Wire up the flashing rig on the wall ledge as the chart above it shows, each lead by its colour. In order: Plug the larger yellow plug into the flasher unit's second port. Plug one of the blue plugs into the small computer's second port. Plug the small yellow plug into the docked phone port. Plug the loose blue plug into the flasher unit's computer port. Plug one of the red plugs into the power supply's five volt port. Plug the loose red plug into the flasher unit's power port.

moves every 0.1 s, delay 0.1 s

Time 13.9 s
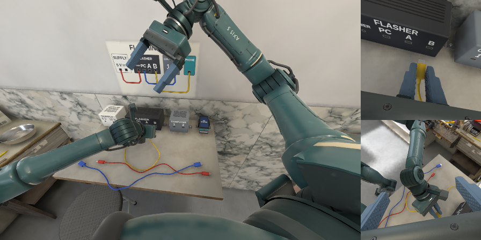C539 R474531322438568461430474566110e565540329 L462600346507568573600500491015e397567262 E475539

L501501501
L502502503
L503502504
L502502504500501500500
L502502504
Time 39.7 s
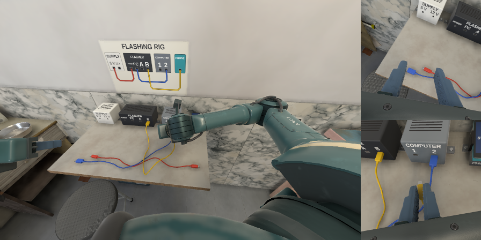C539 R496596340487571569598500519009e577560324 L400574304493568573600500510046e367551200 E475539

R554514514500518499500
R542513520500516499500
R528513523499512500500
R514509520500507500500
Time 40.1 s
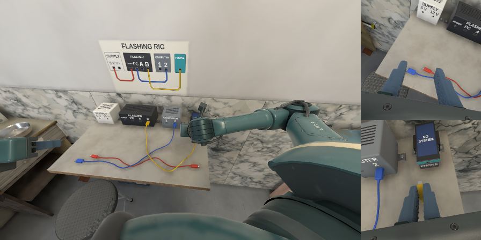C539 R516601347504571570600500494009e588559318 L400574304493568573600500510046e367551200 E475539

R506506513500504500500
R502503506
hold
R500500501
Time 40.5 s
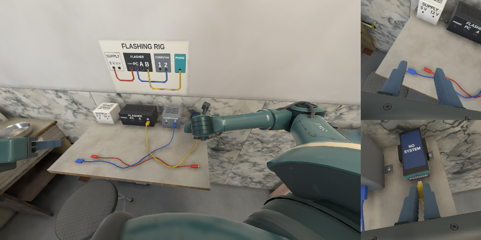C539 R519603352508572569599500489009e589560317 L400574304493568573600500510046e367551200 E475539

hold
hold
R499500501
R499501503500499500500
R499502505
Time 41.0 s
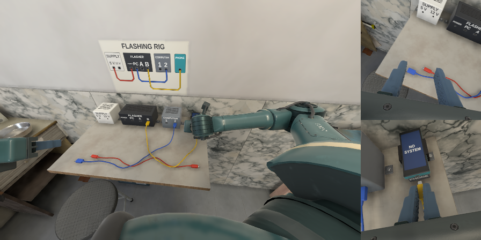C539 R519604352507572569599500490009e589560317 L400574304493568573600500510046e367551200 E475539

R499502505
R499501505
R499501504
R500500504
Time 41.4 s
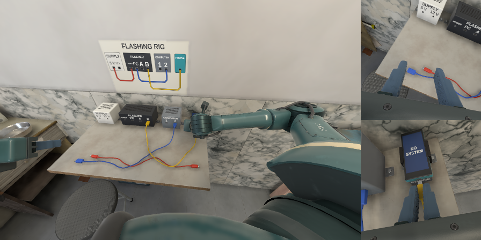C539 R518604355507572569599500490009e589560317 L400574304493568573600500510046e367551200 E475539

R500500504
R500501504
R500502504501499500500
R500503504
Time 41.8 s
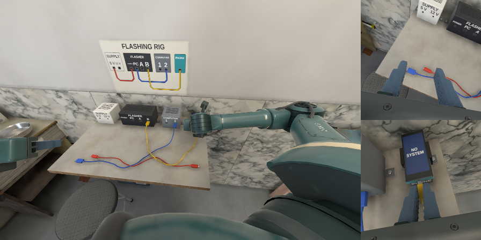C539 R518604356507572569600500490009e589560317 L400574304493568573600500510046e367551200 E475539

R501504504
R501503504
R502502505
R502502507
R501502509
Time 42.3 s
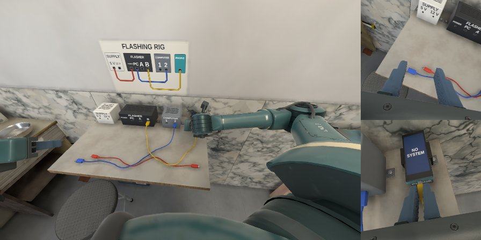C539 R518604356506572569600500491009e589560317 L400574304493568573600500510046e367551200 E475539

R501502511
R502503514
R502503516
R502503516502501500500
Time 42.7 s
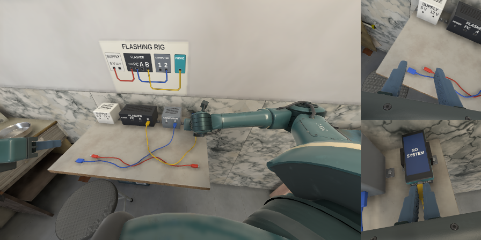C539 R518604357506573569600500491009e589560318 L400574304493568573600500510046e367551201 E475539

R502503516
hold
hold
hold
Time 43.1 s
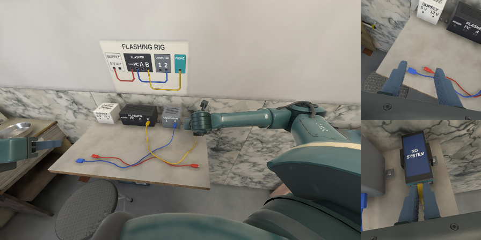C539 R518604357507573568600499491009e589560318 L400574304493568573600500510046e367551201 E475539

R501503514
R501503512
R500501505e500496501
R500500498e501498500
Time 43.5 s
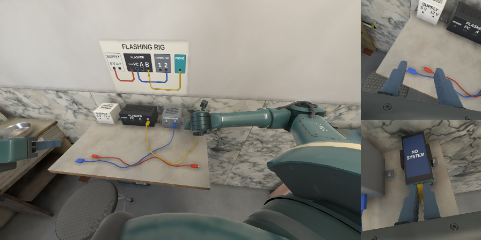C539 R518604357507572569600499491009e589559318 L400574304493568573600500510046e367551201 E475539

R500500497
hold
hold
R500499499
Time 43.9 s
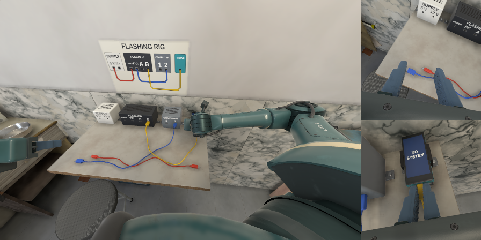C539 R519605356507571570600500490009e589559317 L400574304493568573600500510046e367551200 E475539

hold
hold
hold
R500500500
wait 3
R500500500500500500517
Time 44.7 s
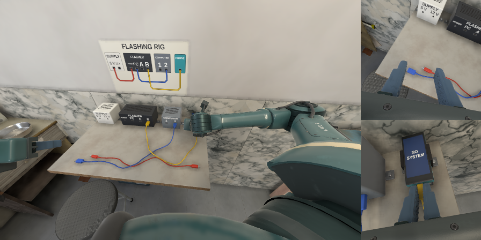C539 R518605357507571570600500490009e589559317 L400574304493568573600500510046e367551200 E475539

hold
hold
hold
R499499498 L499500500
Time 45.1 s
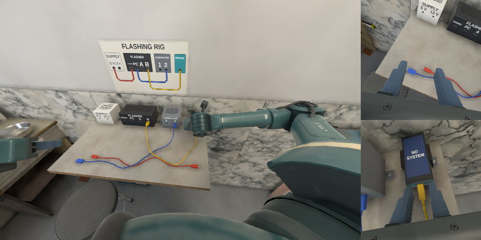C539 R518605357507571570600500490026e589559317 L400574304493568573600500510046e367551200 E475539

R497494493 L494500498500499500500
R491487488500498500500 L486500495500497500500
R477483482500493500500 L474500490500493500500
R462482477500487500517 L464500487500490500500
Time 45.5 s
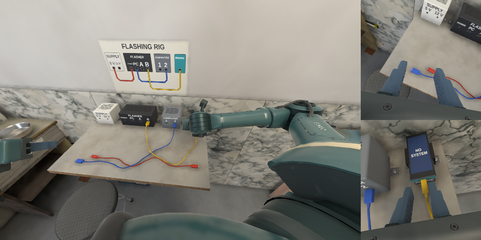C539 R514600352504572570600500495026e586559319 L394574302489568573599500515046e367550196 E475539

R451484475501483501500 L458501485500488500500
R446488475501480501500e465500515 L458501484500488500500
R442492476501479500500 L462500486500489500500
R441494477501479500500 L470500489500491500500
